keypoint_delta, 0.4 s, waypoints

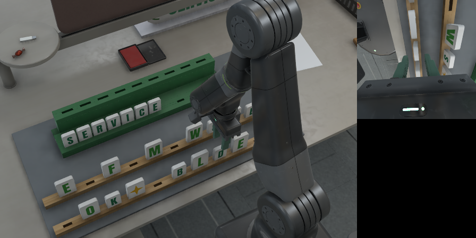R 120 1109 804, 0 100 0, -46 0 89, 36. Base. Camera 1223, 0 78 62, 100 0 0

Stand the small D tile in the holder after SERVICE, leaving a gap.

R500555500503501496499501504 B500500500
